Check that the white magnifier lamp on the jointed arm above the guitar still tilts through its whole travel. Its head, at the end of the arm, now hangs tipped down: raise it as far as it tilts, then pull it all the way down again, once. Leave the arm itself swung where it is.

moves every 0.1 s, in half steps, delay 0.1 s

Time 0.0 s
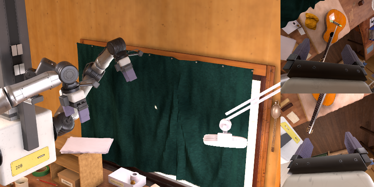C518 R437637587514599507566496425094e359619555 L487637708540589479518470406094e432644772

hold
L504506483496498500500
L511516459490494497500
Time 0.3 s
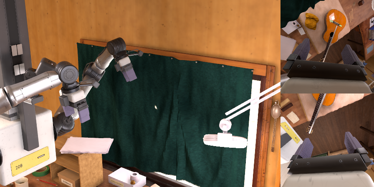C518 R437637588514599507566496425094e359619555 L487637707540589478518469406094e432644772

L521528433483492496500
L526536414478490494500
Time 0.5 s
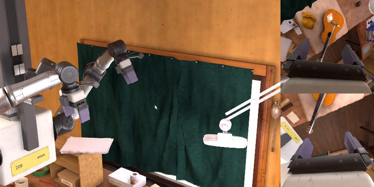C518 R437637587514599507566496425094e359619555 L489639701542588476520465408094e433644771

L530542404474486493500
L535544404472486494500
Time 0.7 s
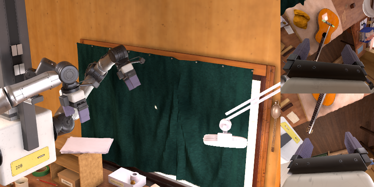C518 R437637587514599507566496425094e359619555 L492643692545584470523457413094e436643769

L536542408469486493500
L537542410468484491500
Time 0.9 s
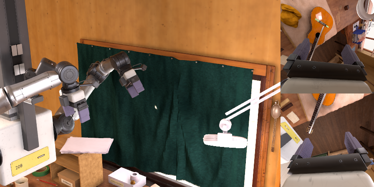C518 R437637587514599507566496425094e359619555 L496648681548580464527447419094e439642766

L537542416467484492500
L540540422467484492500e522482469
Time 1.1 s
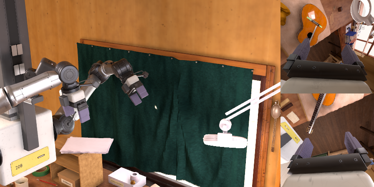C518 R437637587514599507566496425094e359619555 L500653672553574458530437428094e442641763

L540538428467484492500
L541536430466482490500
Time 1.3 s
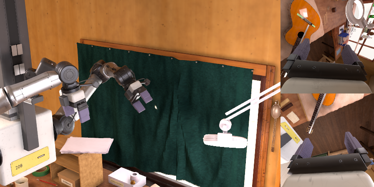C518 R437637587514599507566496425094e359619555 L504657663558567453532428438094e444639760

L540532434466482490500
L540530439467484492500
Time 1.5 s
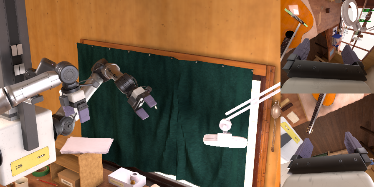C518 R437637587514599507566496425094e359619555 L509661656564558449533420450094e447636756

L540530443465484493500
L539528448466484490500
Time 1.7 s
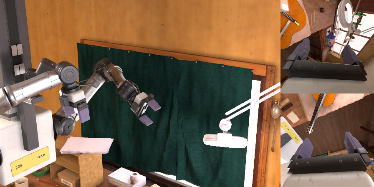C518 R437637587514599507566496425094e359619555 L513664649568550447534414462094e450634751

L540524449466484490500
L543524452464482491500
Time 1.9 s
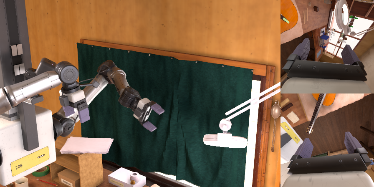C518 R437637588514599507566496425094e359619555 L517667644573541445532409475094e456636747

L544522454465482493500
L545520456467482492500
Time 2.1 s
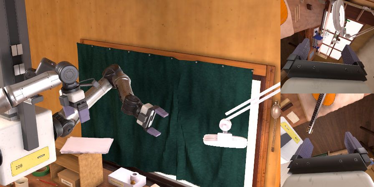C518 R437637587514599507566496425094e359619555 L522670638578531445531406490094e463641742

L546520458466482490500
L546520460466484490500
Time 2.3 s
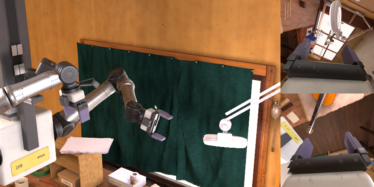C518 R437637587514599507566496425094e359619555 L527672634582522448528404504094e469645737

L547516462467484492500
L552516462467482492500
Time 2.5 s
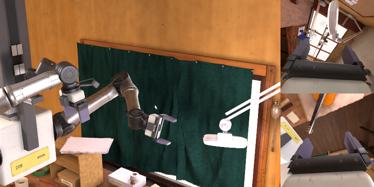C518 R437637588514599507566496425094e359619555 L532674629586513450525405518094e474649731

L561516458468484491500
L574516453468484491500
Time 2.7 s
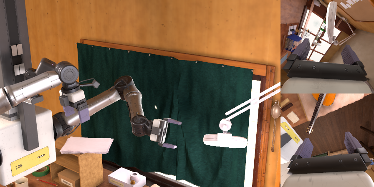C518 R437637588514599507566496425094e359619555 L538676625589504455520407531094e478652725

L579512455474486493500
L578510458483492496500
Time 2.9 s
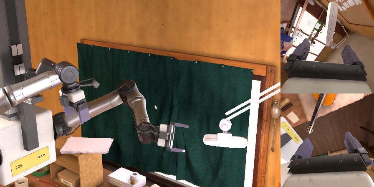C518 R437637587514599507566496425094e359619555 L547677620592497460515411543094e482655716

L568504466493496499500
L557500475497498499500
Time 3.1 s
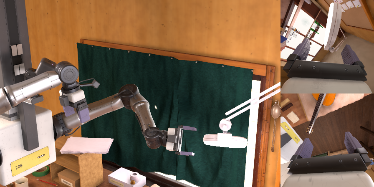C518 R437637587514599507566496425094e359619555 L555678615593493463513413548094e484658708

L535498486
L516498496
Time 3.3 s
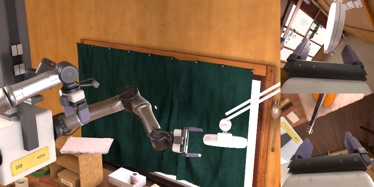C518 R437637587514599507566496425094e359619555 L561678613593493464512413549094e485659702

hold
hold
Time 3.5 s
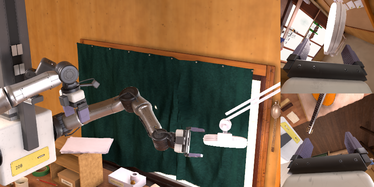C518 R437637588514599507566496425094e359619555 L562678613593493464512413548094e486660701

L503498501500500500460
L523492508500500500460
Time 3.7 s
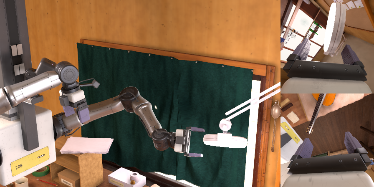C518 R437637587514599507566496425094e359619555 L562678613593493464512413548094e485660701

L541486511503500501460
L539488506
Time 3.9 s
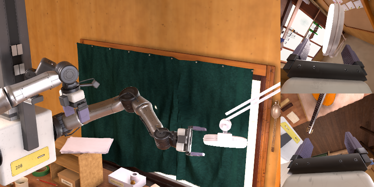C518 R437638587514599507566496425094e359619555 L565677614593493464512413548091e486660701

L526494496500500500460
L514500497500498500460
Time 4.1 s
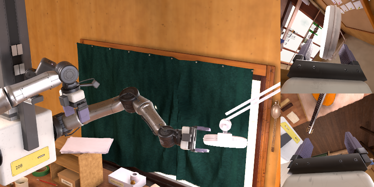C518 R437637587514599507566496425094e359619555 L569676614593494463513413548073e486660700

L504500499500500500460
L500500500500500500460
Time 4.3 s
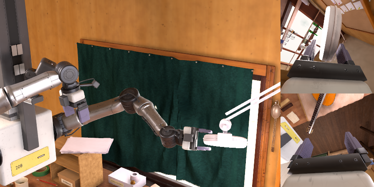C518 R437637587514599507566496425094e359619555 L570676614593494464512413548055e486660698

L500500500500500500460
L500500500500500500460
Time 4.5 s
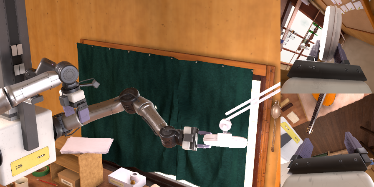C518 R437637587514599507566496425094e359619555 L570676614593494464513413548038e486660698

L500500500500500500490
L500500500500500500490
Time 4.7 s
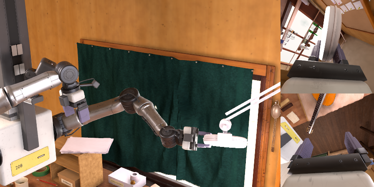C518 R437637587514599507566496425094e359619555 L570676614593493464512413548037e486660698

L500500500500500500490
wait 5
L501488508512500497500
L505476517524500495500
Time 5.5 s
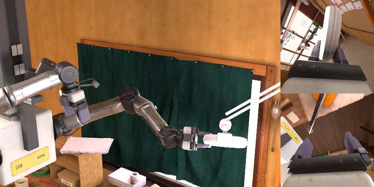C518 R437637587514599507566496425094e359619555 L570676614593493464512413548037e486660698

L507460527536500492500
L507450529541500490500
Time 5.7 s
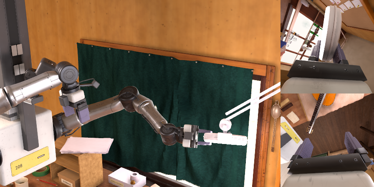C518 R437638587514599507566496425094e359619555 L571673616593494463510409540037e485658699

L507444527543500489500
L505442524543500489500
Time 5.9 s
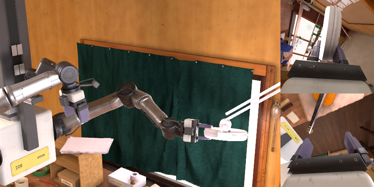C518 R437638587514599507566496425094e359619555 L572668619593497463507404526037e483654701

L504440520540500488500e476454505
L504440516539500489500e480462504
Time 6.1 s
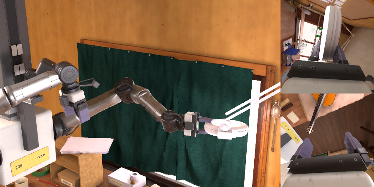C518 R437638587514599507566496425094e359619555 L572662622593499462504401512037e481648702

L503440512539500489500e482468503
L502438510540500488500e483472500
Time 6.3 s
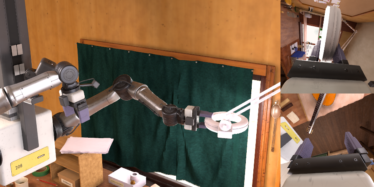C518 R437637588514599507566496425094e359619555 L573656623593501462500400498037e479644703

L501438504539500489500e485474495
L500440500539500489500e485474491
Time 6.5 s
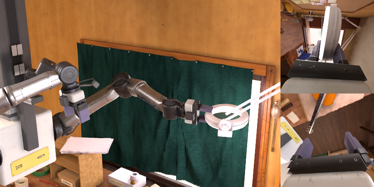C518 R437638587514599507566496425094e359619555 L573650624593503463496401484037e477641703

L499438496539500489500e485476484
L497440493539500489500e484478481
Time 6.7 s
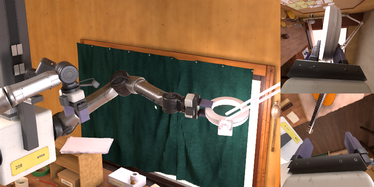C518 R437637588514599507566496425094e359619555 L573644624593505463493405470037e475639702

L498444490537500490500e484478476
L497450488533500491500e492486480
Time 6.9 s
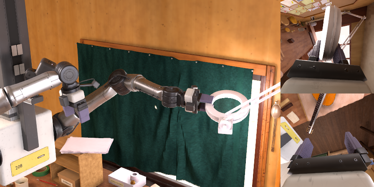C518 R437638587514599507566496425094e359620555 L572638623593506464490410457037e474636700

L498456490527500493500e499500487
L499462492523500493500e503506490
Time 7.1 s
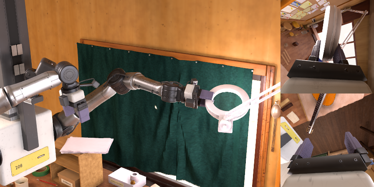C518 R437637588514599507566496425094e359619555 L572633622593508464487416448037e473635698

L499474496514500497500
hold
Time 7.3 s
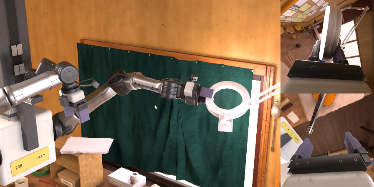C518 R437638587514599507566496425094e359619555 L572631621593509465486419443037e473636697

hold
L501504504492500501500e510514515
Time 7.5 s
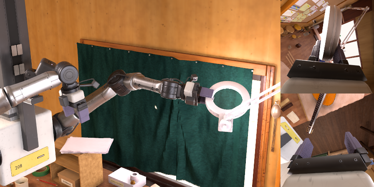C518 R437638588514599507566496425094e359620555 L572631621593509465486419443037e473636697

L503526507476500505500
L503554514463498510500
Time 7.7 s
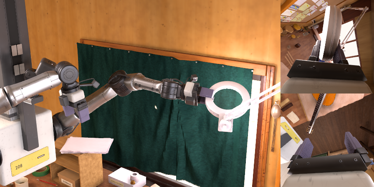C518 R437637588514599507566496425094e359619555 L572631622593508464486418445037e474637698

L504570511456500513500
L504570509458500513500
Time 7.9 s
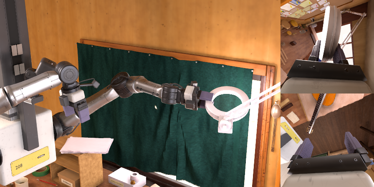C518 R437637587514599507566496425094e359619555 L572637623593505464489410458037e477641701

L502566506460500512500
L503564501462502513500
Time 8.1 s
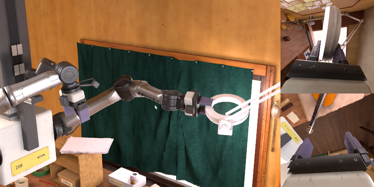C518 R437638587514599507566496425094e359619555 L572644624593503463492404472037e479646705

L502562499462502513500
L500562494461502511500
